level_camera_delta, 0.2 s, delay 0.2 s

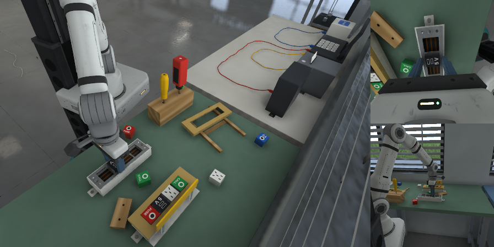R -175 572 368, 0 100 1, -77 0 63, 50. Camera 631, 5 72 69, 100 -7 0

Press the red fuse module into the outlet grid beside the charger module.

R501459524500514500503
